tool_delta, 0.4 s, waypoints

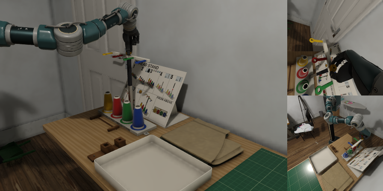R -79 234 1256, 2 100 1, 1 -1 100, 23, tips 15 29 125, 24 68 126, 6 67 126, -10 40 65, -21 39 59. Base. Camera 1384, -1 35 94, 100 2 0

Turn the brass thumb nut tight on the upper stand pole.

R500501501500500484483t501512496i499494499m500494497r500501499l500500499 B500500500
